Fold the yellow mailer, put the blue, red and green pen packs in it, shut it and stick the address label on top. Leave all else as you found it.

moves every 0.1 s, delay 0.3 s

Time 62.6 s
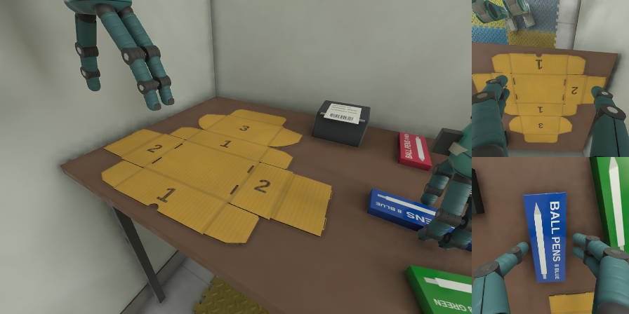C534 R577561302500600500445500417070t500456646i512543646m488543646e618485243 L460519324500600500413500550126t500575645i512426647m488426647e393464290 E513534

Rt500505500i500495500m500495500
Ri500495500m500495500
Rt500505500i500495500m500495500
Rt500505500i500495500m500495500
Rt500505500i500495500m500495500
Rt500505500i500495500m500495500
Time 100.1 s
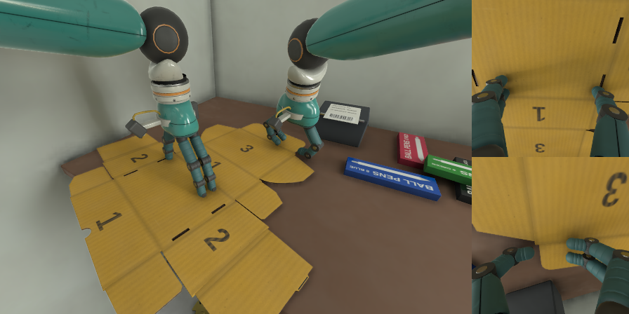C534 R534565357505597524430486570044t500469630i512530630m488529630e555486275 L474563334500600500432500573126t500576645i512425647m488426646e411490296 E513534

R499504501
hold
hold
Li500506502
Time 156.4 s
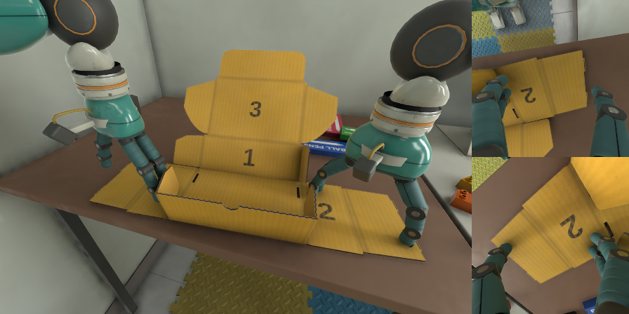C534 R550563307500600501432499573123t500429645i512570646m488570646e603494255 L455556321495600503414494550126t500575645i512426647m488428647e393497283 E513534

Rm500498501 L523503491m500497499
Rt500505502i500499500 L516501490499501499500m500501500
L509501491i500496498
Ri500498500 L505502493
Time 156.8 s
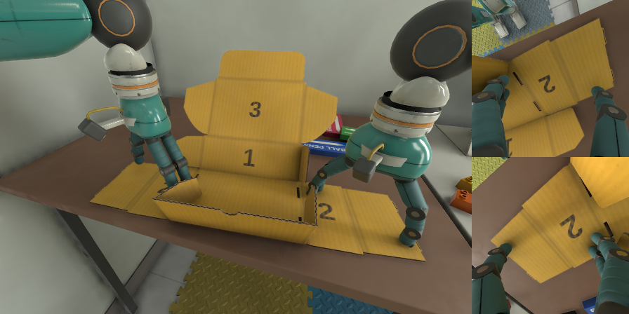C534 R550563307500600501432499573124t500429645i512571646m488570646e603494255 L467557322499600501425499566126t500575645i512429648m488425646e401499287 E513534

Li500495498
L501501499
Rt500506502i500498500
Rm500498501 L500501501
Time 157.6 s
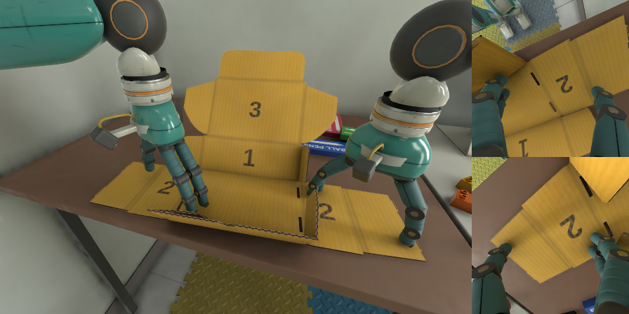C534 R550563307500600501432499573124t500429645i512570646m488569647e603494255 L472558318500600500425500566126t500575645i512425646m488426646e403501288 E513534

Ri500497501 L463497533502497502500
Rm500497501 L463498534502496502500i500502501
L463497534502496502500
L464496534502497503500
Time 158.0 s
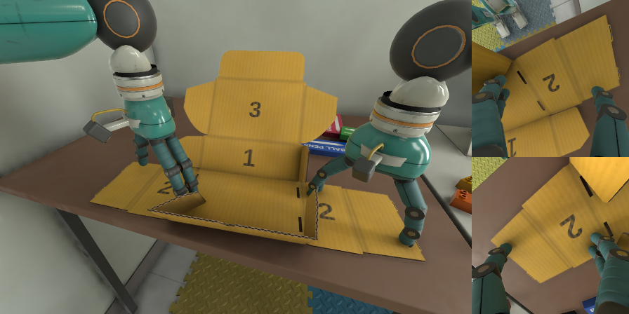C534 R550563307500600501432499573124t500429645i512570646m488570647e603494255 L465557324499600501424498565126t500575645i512424646m488426646e400499287 E513534

Rt500508503 L471497538502496503500
Ri500497501 L480498542502495503500
L491499545502495502500
R501512498 L501500548502496502500i500501500
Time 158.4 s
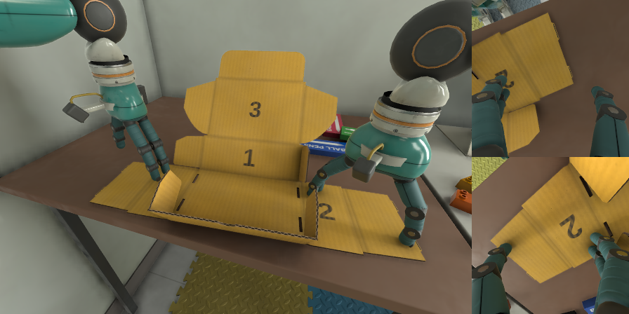C534 R550563307500600501432499573124t500429645i512570646m488569647e603494255 L449556338495600504421494561126t500575645i512425646m488426646e396494286 E513534

L509502547501496502500
Rt500509502i500496501 L514503544501497501500
L523505526500498500500
Rm500497501 L534508504500499499500
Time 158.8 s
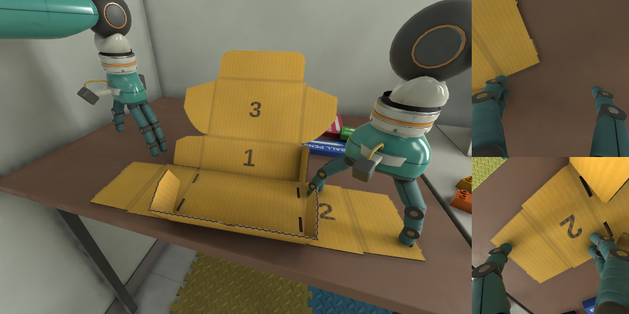C534 R550563307500600501432499573123t500429646i512570646m488569647e603494255 L443555357492600505417491555126t500575645i512426646m488426646e406492293 E513534

L530510484500500499500
L515509470499500498500
Rt500510503i500496502 L499506465499495498500
L489503466499488499500
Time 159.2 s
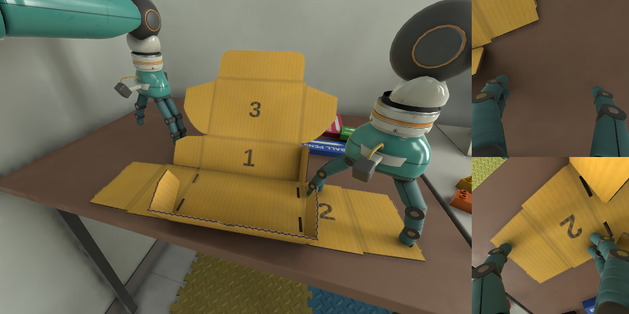C534 R550563307500600501432499573124t500429645i512570646m488569646e603494255 L453557368492600505415491552126t500575645i512426646m488426646e424491299 E513534

L489499470500483500500
Ri500495502m500496501 L493496473500482500500i500499500e475501490
L497494474499482500500
Rt500511503 L499494474499482500500
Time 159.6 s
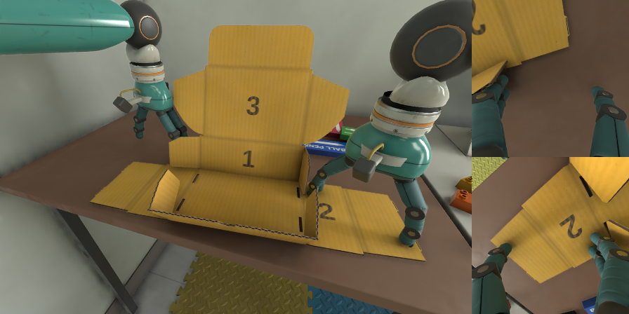C534 R550563307500600501432499573124t500429645i512570646m488569646e603494255 L454560354494600504411493545126t500575645i512426646m488426646e412496294 E513534

L503495475499482500500
L507498476499482500500
L512500477499482499500
L514501478499482499500
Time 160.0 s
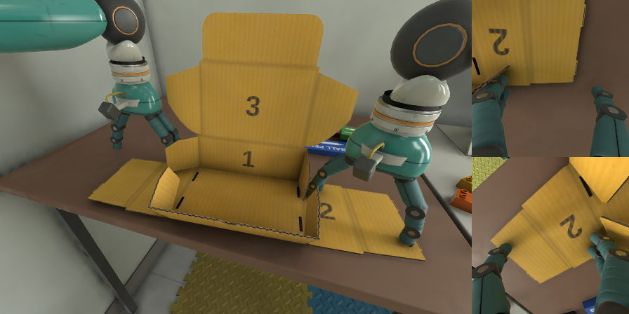C534 R550562307500600501432499573123t500429645i512570647m488569646e603494255 L452557342493600502402493519126t500575645i512426647m488426646e402497289 E513534

L516502480500482499500i500498499
Rt500512503i500494501 L518502483500482498500
L523503487500485496500i500497499
L529504490500490495500
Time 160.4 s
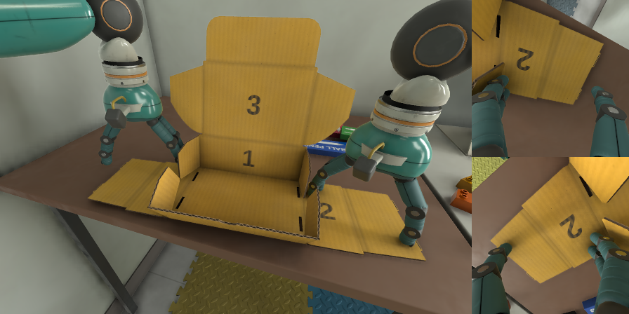C534 R550562307500600501432499573123t500429645i512570647m488569646e603494255 L456556331494600500401494491126t500575645i512427647m488426646e401500287 E513534

Ri500494502m500496502 L527503496501495497500
L521501502i500500499
Rt500512503 L514502506i500501500m500496499
Rt500512503 L509503507
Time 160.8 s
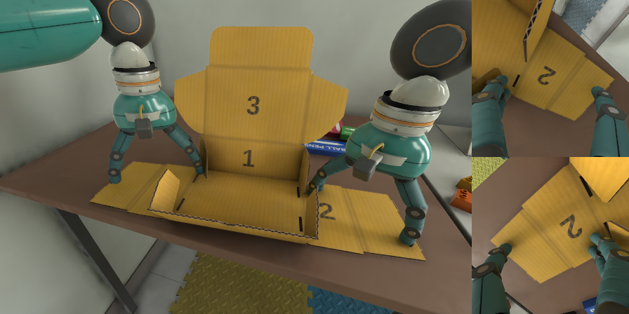C534 R550562307500600501432499573123t500429645i512570646m488569646e603494255 L466557325499600500405499470126t500575645i512425647m488429647e404505286 E513534

Ri500493502 L506502506m500496498
Lm500497499
Rt500513503 Lm500497499
hold
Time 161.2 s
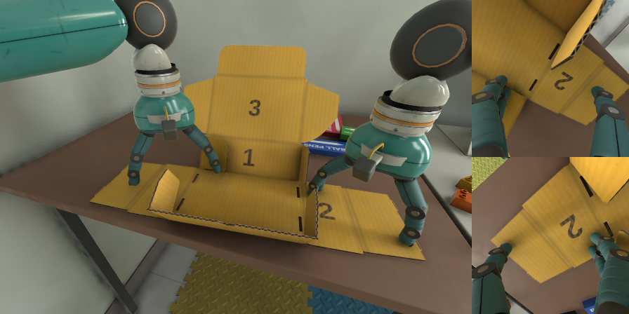C534 R550562307500600501432499573123t500429645i512570646m488569647e603494255 L473558326499600500405500469126t500575645i512426646m488427647e409506288 E513534

hold
hold
L500502502
Rm500495501 L500502503
Ri500493503 L501501503
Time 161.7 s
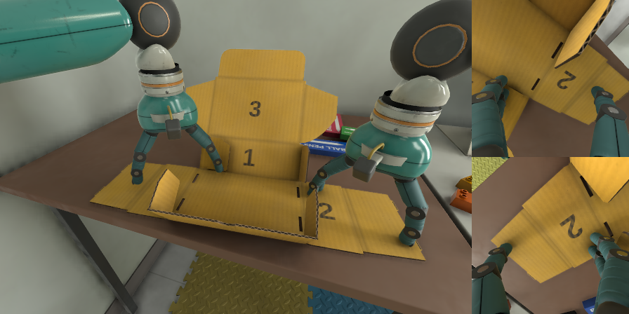C534 R550562307500600501432499573123t500429645i512570646m488569647e603494255 L473558327500600501405500469126t500575645i512426646m488425646e410506288 E513534

Lm500501500
Rt500513504i500492503m500495502
hold
Ri500492502
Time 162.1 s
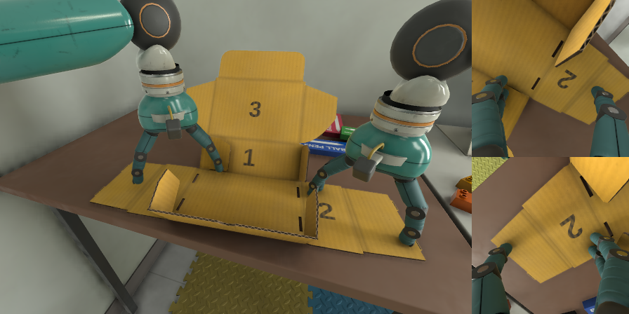C534 R550562307500600501432499573123t500430645i512569647m488569646e603494255 L474558327500600501405500469126t500575645i512426646m488424646e410506288 E513534

L497500500
Rt500513503 L485497497499500501500m500501500
R501510498 L473494494
R501499498 L467494492499497501500
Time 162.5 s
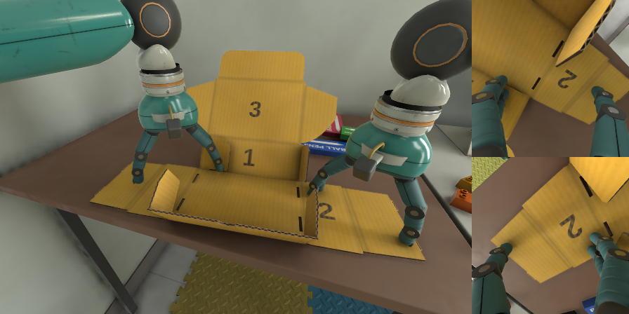C534 R550562307500600501432499573122t500430646i512569647m488568647e603494255 L474558327500600501405500469126t500575645i512426646m488425646e410506288 E513534

R500484499t500513503 L466496491500495500500
R500464500i500495501m500498500 L466497491500494499500
R500451500t500494498i500504499m500502499e505472505 L468497490500494498500
R498451499499499500500t500489497i500506498m500504498 L476498491501492497500
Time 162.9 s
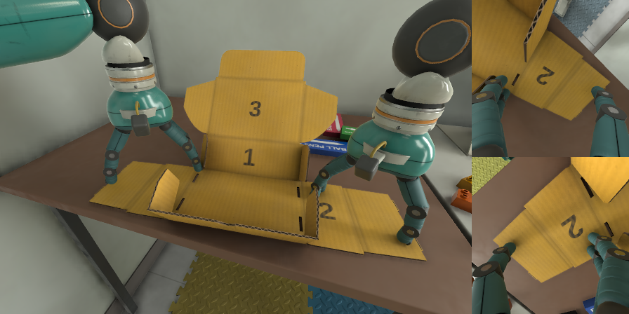C534 R550561306500600500432500573110t500438648i512565648m488566648e603494255 L462555324499600500406499466126t500575645i512426646m488426646e401504285 E513534

R495458501499497500500t500489497i500506498 L484498493502489495500
R487477503499490500500 L487497494503488494500
R479493504500484500500m500501500 L488497495503490495500
R475500504499482500500i500501500 L493499497501494497500
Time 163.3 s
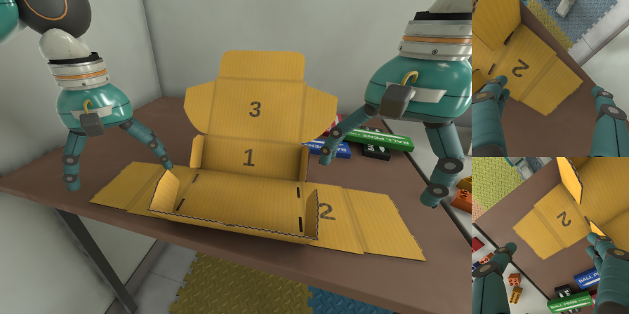C534 R549541306500600501431500572116t500434647i512566647m488567647e605484257 L450554320503600502410503456126t500575645i512426646m488426646e389502277 E513534

R476500505499482500500
R476500506500482500500
R478500505500483500500
R487500502500490500500
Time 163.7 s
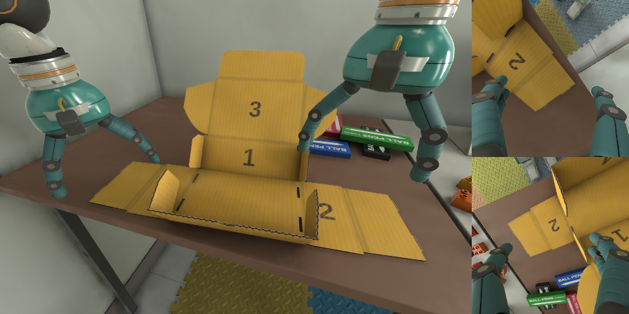C534 R540536308500600500416500554122t500430645i512569647m488569646e600481262 L446552319509599506417511445126t500575645i512426646m488426646e382501271 E513534

R496501500
hold
hold
hold
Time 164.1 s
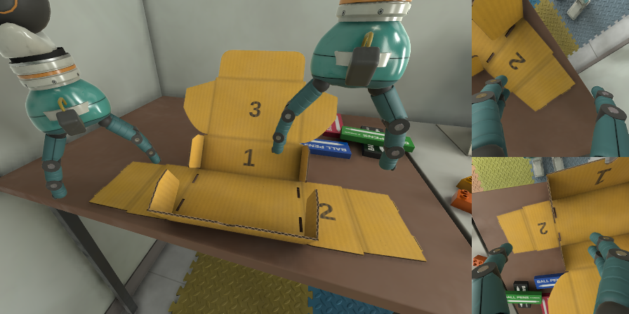C534 R533536310500600500407500537122t500430645i512569647m488569647e593481266 L446552319509599506417510446126t500575645i512426646m488426646e382501270 E513534

hold
R500501499 L499501499
hold
R500501499 L500501499
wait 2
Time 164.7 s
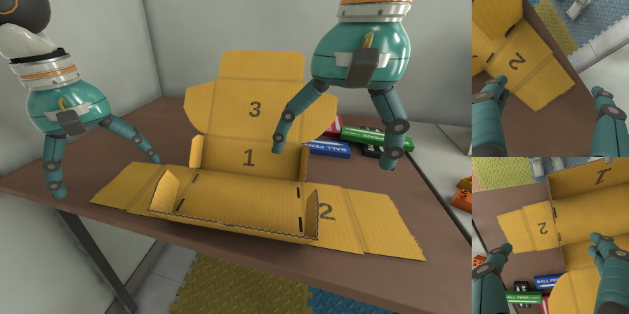C534 R533536310500600500407500538122t500430645i512569647m488569647e593481266 L446552318509599506417510446126t500575645i512426646m488426646e382501270 E513534

hold
Lt500502499i500498499m500498499
Lt500510494i500490495m500490495
Lt500519488i500480489m500480489
Lt500524483i500476485m500475485
Lt500519485i500481486m500480486
Li500489491
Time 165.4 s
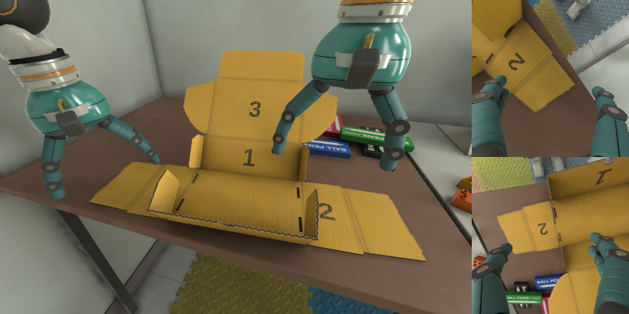C534 R533536309500600500407500538122t500430645i512569647m488569647e593481266 L446553318509599506417510446126t500578644i512423645m488424645e381501270 E513534

Lt500504496
hold
hold
R486501503500497500500 L502499503496495495500
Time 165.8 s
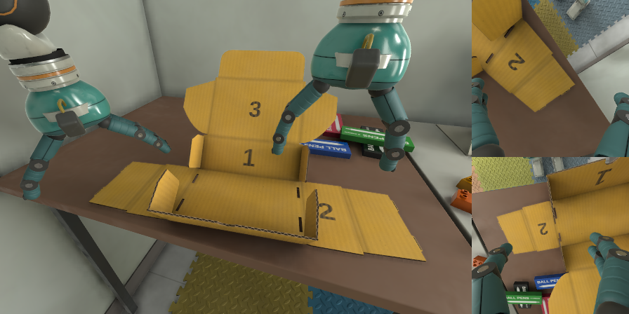C534 R533536309500600500407500538122t500430645i512569647m488569647e593481266 L446553318509599506417510446126t500601627i512400630m488400630e381501270 E513534

R465502508500492500500 L506497507490488489500
R450502511500489500500 L508497510486483484500
R447502511500489500500 L509497510486482483500
R455514510501492500500 L509496509486482483500
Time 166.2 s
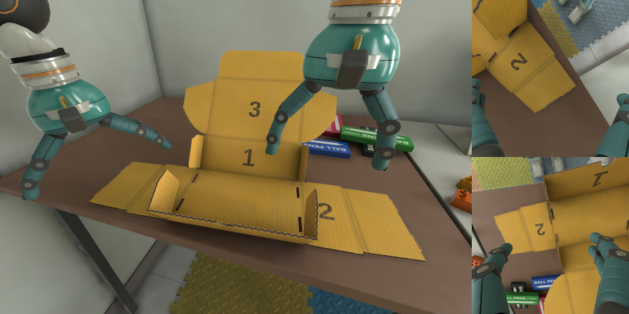C534 R529537310500600500406500535122t500430645i512569647m488569647e591481267 L447552319513599502420512441126t500602626i512399629m488399630e381501270 E513534

R466532507501496500500 L509496509485482483500
R480545504e476519500 L509497509485481483500
R492550502e487521496 L510497509485481483500
R499542500 L509497509485482483500
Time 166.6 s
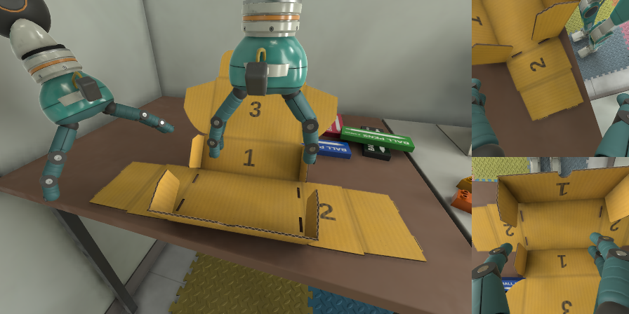C534 R508541315500600500402500521122t500430645i512569647m488569647e572482274 L452550323539591488443514419126t500602626i512399629m488399630e384505270 E513534

R500528499 L509497509486482483500
R500517501 L514503508488487480500
R500515500 L522515505491494476500
R500512499 L521517503495498480500
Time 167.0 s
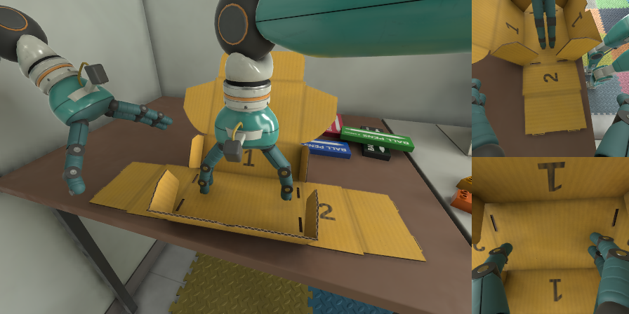C534 R505560315500600500402500521122t500430645i512569647m488569647e564491273 L456549327565574484470505405126t500602626i512399629m488399630e387510269 E513534

L510510501
L501502502500500498500
L499500501500500500500
Rt500501501
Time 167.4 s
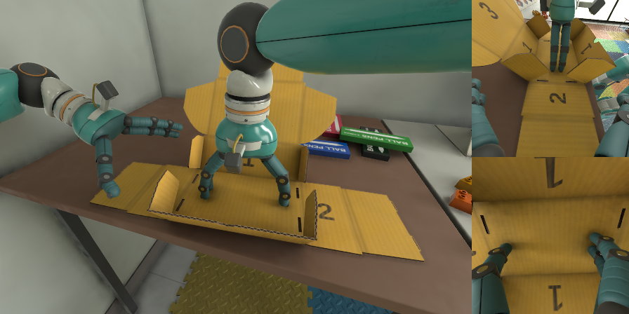C534 R504563316499600501402499521122t500429645i512569647m488569647e564493272 L464553329585550483480500402126t500602626i512399629m488399630e394520267 E513534

Rm500501500
Ri500501500 L500499502
Rt500502501 L500497503
hold
hold
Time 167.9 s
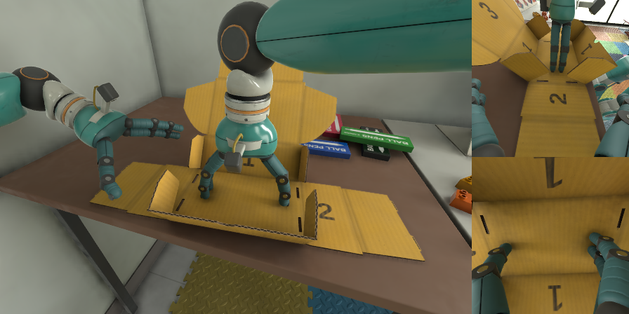C534 R504563316499600501402499521122t500429645i512568647m488568647e564493272 L464553329585550483480500402126t500602626i512399629m488399630e395521267 E513534

L500499502
hold
Ri500502500m500502500 L500500502
R502513499t500503501 L503507502500504498500
L507515501500509495500
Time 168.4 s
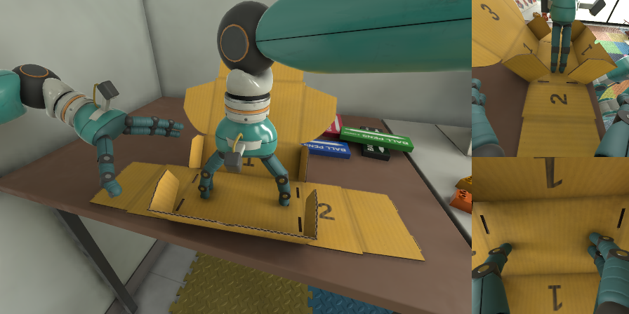C534 R504563316499600501402499521122t500429645i512568647m488568647e564493272 L464552329585550483480500402126t500602626i512399629m488399630e395520267 E513534

R501514499 L510519501501512494500
L511520501501512494500
L517515498500512496500
L524508495500511499500
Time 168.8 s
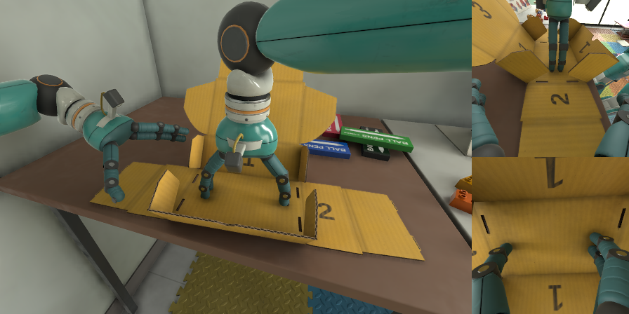C534 R504563316499600501402499521122t500430645i512569647m488569647e564493272 L466557329585546475471502404126t500602626i512399629m488399630e399521270 E513534

L519501488501507500500
L508497480500501500500
Rt500503501 L503497481500493500500
L507497488500487500500
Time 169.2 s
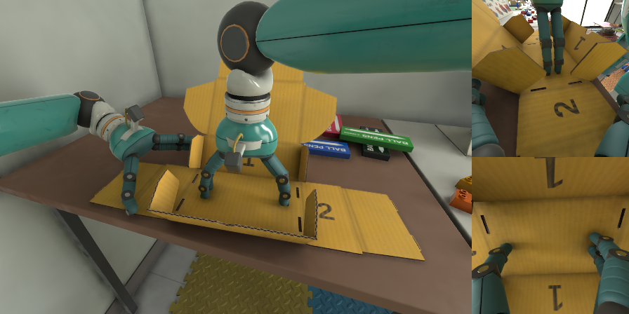C534 R504563316499600501402499521122t500429645i512569647m488569647e564493272 L474561326582542461456504410126t500602626i512398629m488399630e411521278 E513534

L510498494500486500500
Rm500502499 L509498498499486500500t500497502m500503502
L506497501498490500500t500489509m500512508
L503495504496495500500t500488510m500513508
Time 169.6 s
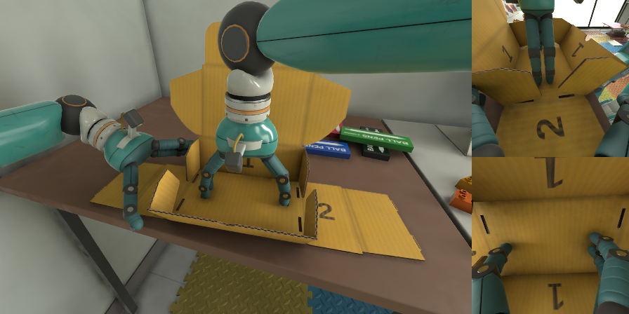C534 R504563316499600501402499521122t500429645i512569647m488569647e564493272 L477560320586543472467504406126t500602626i512398629m488399630e404527267 E513534

L501496506497498501500t500488510m500512508
Rt500504502 L501499507t500500499m500509506
L502501506t500497501i500502501m500503501
Rm500499500 L502501506t500489506i500508506m500507503
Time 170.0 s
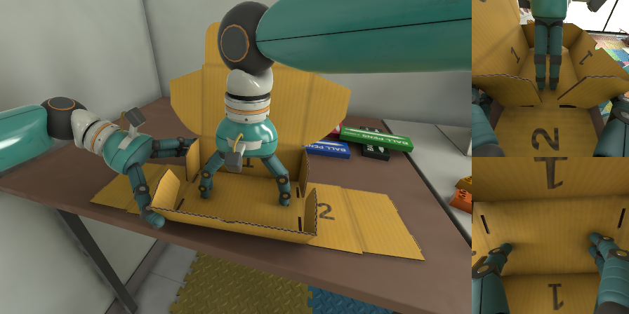C534 R504563316499600501402499521123t500429645i512569647m488570646e564493272 L479559320589542481479500402126t500594633i512398629m488410636e401529261 E513534

Lt500477512i500514510m500513505
Rt500504501 Lt500475511i500515510m500518507
Lt500479508i500515508m500518507
Lt500475509i500521509m500523509
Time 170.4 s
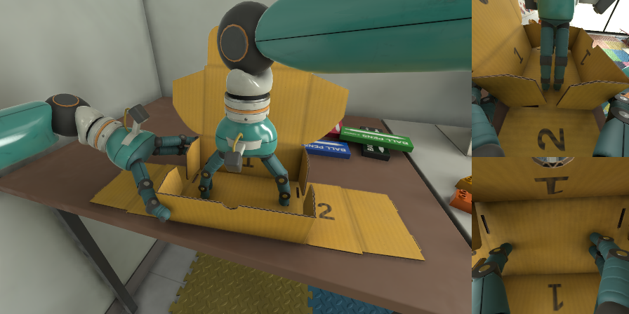C534 R504563316499600501402499521123t500430646i512569647m488570646e564493272 L480558322588543481479500402126t500588636i512403632m488416640e402529263 E513534

Lt500476509i500517506m500521508
Lt500476509i500513504
Lt500471509i500511504m500525507
hold
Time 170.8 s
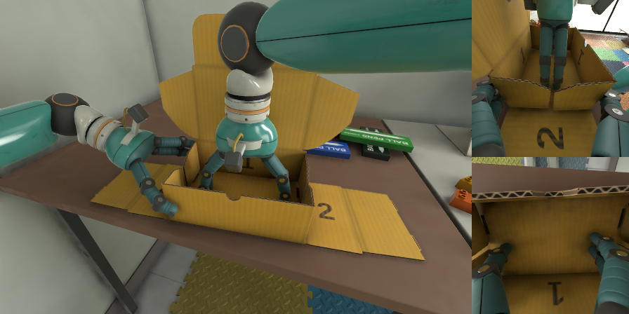C534 R505563316499600501402499521123t500429645i512569646m488570646e564493273 L480558322588543481479500402126t500578642i512423643m488426645e402529263 E513534

Lt500471509i500508504m500523507
Lt500475508i500506503m500519506
Rt500505501i500502500 Lt500480507i500503502m500515505
Rt500505502 Lt500484506i500501501m500512504
R501513499 Lt500487505i500501500m500510503
